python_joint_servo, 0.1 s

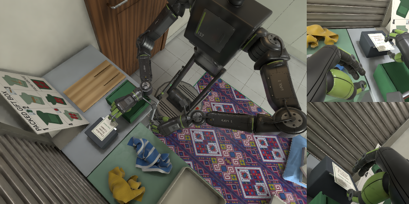R joints 39 16 -60 80 -44 -54 78, 655 -84 106, 74 -12 -67, 68 8 73, 33, tips 15 22 125, 24 71 125, 6 71 125, -10 41 66, -22 39 60. L joints 90 47 -119 106 12 -20 140, 529 68 139, 6 -71 -71, -100 -8 0, 8, tips 15 -36 124, 23 -59 125, 6 -58 125, -10 -40 66, -21 -39 59. Torso joints 455. Base. Camera 732 170 872, -34 -22 -91, -71 69 10
right.servo_j([0.681, 0.271, -1.052, 1.389, -0.762, -0.942, 1.363])
right.gripper.move(0.033)
right.move_thumb(0.015, 0.022, 0.125)
right.move_index(0.024, 0.071, 0.125)
right.move_middle(0.006, 0.071, 0.125)
right.move_ring(-0.010, 0.041, 0.066)
right.move_little(-0.022, 0.039, 0.060)
left.servo_j([1.568, 0.819, -2.083, 1.851, 0.206, -0.351, 2.451])
left.gripper.move(0.008)
left.move_thumb(0.015, -0.036, 0.124)
left.move_index(0.023, -0.059, 0.125)
left.move_middle(0.006, -0.058, 0.125)
left.move_ring(-0.010, -0.040, 0.066)
left.move_little(-0.021, -0.039, 0.059)
torso.move(0.455)
base.move(0.000, 0.000, 0.000)

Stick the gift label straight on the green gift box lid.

right.servo_j([0.688, 0.245, -1.048, 1.290, -0.809, -0.887, 1.427])
right.gripper.move(0.028)
right.move_thumb(0.015, 0.027, 0.124)
right.move_index(0.024, 0.067, 0.125)
right.move_middle(0.006, 0.067, 0.125)
right.move_little(-0.021, 0.039, 0.060)
left.servo_j([1.568, 0.819, -2.083, 1.852, 0.206, -0.351, 2.451])
left.move_thumb(0.015, -0.035, 0.125)
left.move_middle(0.006, -0.058, 0.126)
left.move_little(-0.021, -0.039, 0.060)
